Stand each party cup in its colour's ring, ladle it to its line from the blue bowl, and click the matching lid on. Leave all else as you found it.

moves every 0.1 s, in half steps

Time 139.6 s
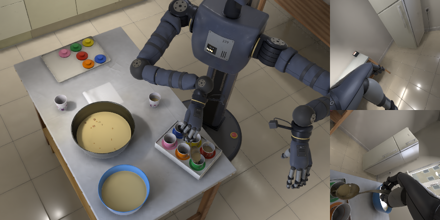C553 R545822457463590478501477403005t515542624i524565625m507558625r490541561l479541555e497804530 L631795408500600500497500600096t515512623i521394624m504394625r487393622l472396602e692770480

R528490497503500519500
R519492497502500515500
R511498499502500509500
Rt499502499
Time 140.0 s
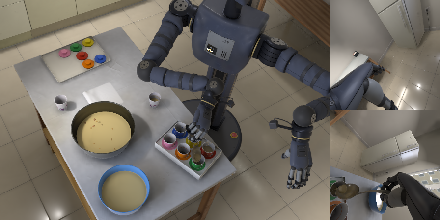C553 R550820456450584481504480402004t516542624i523565626m506557625r490541561l479541555e503801525 L632795408500600500497500600096t515512623i521394624m504394625r487393622l472396602e692770480

hold
R500498502
hold
hold
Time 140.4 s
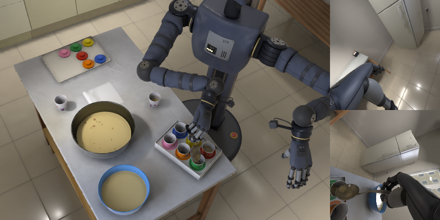C553 R550820456450584481504480402004t515542624i523564626m506557625r490541561l479541555e503801525 L632795408500600500497500600096t515512623i521394624m504394625r487393622l472396602e692770480

hold
hold
hold
R491502502498500491500
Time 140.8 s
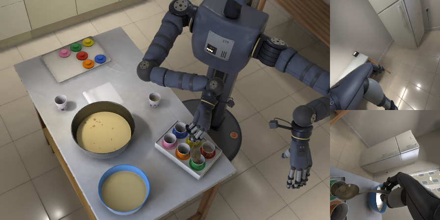C553 R550820456450584481504480402004t515542624i523564626m506557625r490541561l479541555e503801525 L632795408500600500497500600096t515512623i521394624m504394625r487393622l472396602e692770480

R479504503496500483500e468512521
R466508506496500474500e455520532
R461512509496500468500e448532545
R459516508495500464500e448540553
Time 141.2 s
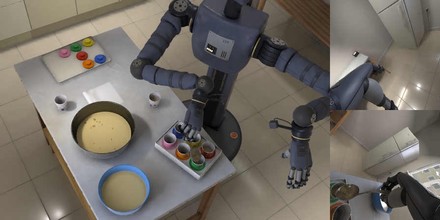C553 R546822457463590478501477403004t515542624i523564626m506557625r490541561l479541555e494806532 L632795408500600500497500600096t515512623i521394624m504394625r487393622l472396602e692770480

R459516506493502463500e451538556
R456514501493504469500
R452510494494504476500
R444504486495508480500
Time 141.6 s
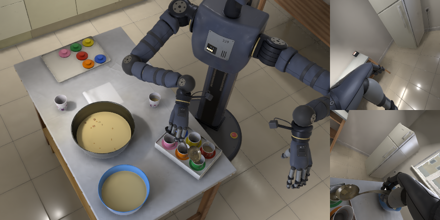C553 R536825458488596473492472404004t515542624i523564626m506557625r490541561l479541555e485813544 L632795408500600500497500600096t515512623i521394624m504394625r487393622l472396602e692770481

R435498478496512484500
R423496470497514487500
R414496466499516489500
R410496463499516496500
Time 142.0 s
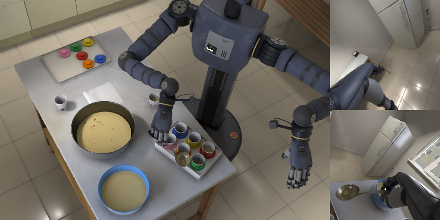C553 R519825452495596472479472406004t515541624i523564626m506557625r490541561l479541555e480813549 L632795408500600500497500600096t515512623i521394624m504394625r487393622l472396602e692770481

R413496462500516500500e487482501
R415496462500518502500e491478496
R417494461501518504500
R417494461501518504500
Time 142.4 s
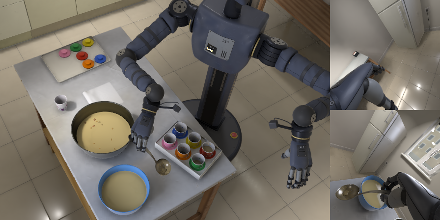C553 R499825443490596474467472410004t515541624i523564626m506557625r490541561l479541555e479809548 L632795408500600500497500600096t515512623i521394624m504394625r487393622l472396602e692770480

R417494461501516504500
R417496461501516504500
R419496459501516504500
R429498464501516504500
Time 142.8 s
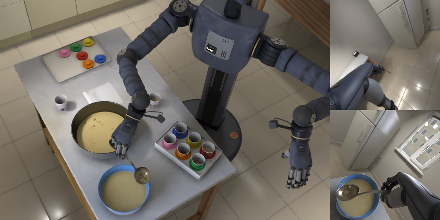C553 R483824436485596476458472413004t515541624i523564626m506557625r490541561l479541555e480804543 L631795408500600500497500600096t515512623i521394624m504394625r487393622l472396602e692770481

R440500468501514504500
R457506473502510507500
R475514477504508509500
R492526482506504510500
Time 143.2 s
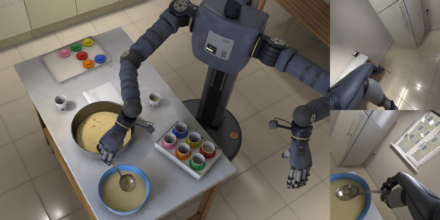C553 R470826429479596481451473417004t515541624i523564626m506557625r490541561l479541555e485801538 L631795408500600500497500600096t515512623i521394624m504394625r487393622l472396602e692770481

R508534485507502512500
R511538488506500510500
R510538494504500507500
R502536500500500502500e502510500
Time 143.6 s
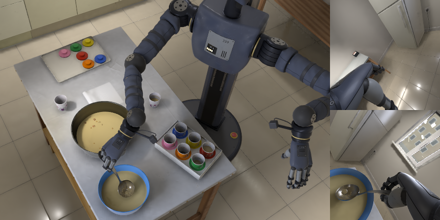C553 R471834426472595486453473416004t515541624i523564626m506557625r490541561l479541555e490802534 L632795408500600500497500600096t515512623i521394624m504394625r487393622l472396602e692770481

R497534503497500495500
R492536506496500493500
R492536506494500492500
R490532508490500489500
